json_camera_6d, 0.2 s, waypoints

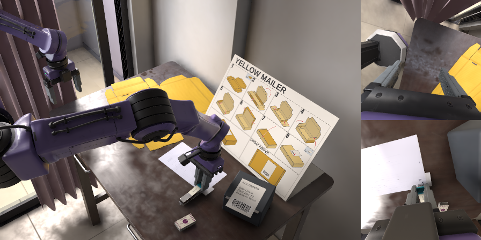R 67 199 1163, -12 81 57, 67 49 -56, 18. L -405 -93 1322, 0 74 67, 72 -46 51, 91. Base. Camera 957, 0 -74 -67
{"right": {"position": [0.067, 0.199, 1.163], "rotation": [0.732, -0.317, 0.603, 0.671, 0.492, -0.555], "gripper": 0.018}, "left": {"position": [-0.405, -0.093, 1.322], "rotation": [-0.689, -0.485, 0.538, 0.724, -0.463, 0.511], "gripper": 0.091}, "base": [0.000, 0.000, 0.000]}

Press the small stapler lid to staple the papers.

{"right": {"position": [0.066, 0.209, 1.173], "rotation": [0.727, -0.292, 0.621, 0.671, 0.495, -0.552], "gripper": 0.000}, "left": {"position": [-0.404, -0.093, 1.322], "rotation": [-0.689, -0.486, 0.537, 0.724, -0.461, 0.512], "gripper": 0.091}, "base": [0.000, 0.000, 0.000]}
